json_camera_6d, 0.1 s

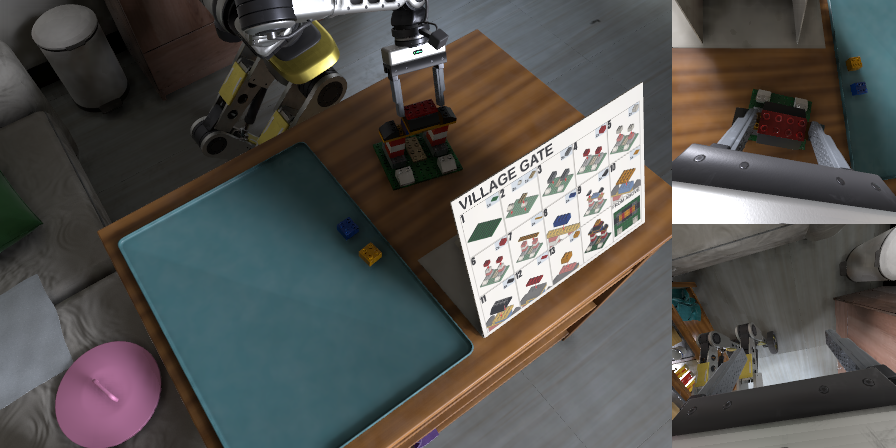R -662 -643 1393, 4 51 86, -56 -70 44, 110. L 166 -235 1064, 20 86 48, -95 29 -12, 73. Base. Camera 1735, -4 -51 -86
{"right": {"position": [-0.662, -0.643, 1.393], "rotation": [-0.828, 0.499, -0.254, -0.559, -0.703, 0.440], "gripper": 0.110}, "left": {"position": [0.166, -0.235, 1.064], "rotation": [0.237, 0.428, -0.872, -0.951, 0.286, -0.118], "gripper": 0.073}, "base": [0.000, 0.000, 0.000]}

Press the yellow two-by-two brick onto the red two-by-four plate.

{"right": {"position": [-0.662, -0.643, 1.393], "rotation": [-0.828, 0.500, -0.253, -0.559, -0.704, 0.439], "gripper": 0.110}, "left": {"position": [0.164, -0.240, 1.050], "rotation": [0.263, 0.432, -0.863, -0.940, 0.314, -0.129], "gripper": 0.073}, "base": [0.000, 0.000, 0.000]}
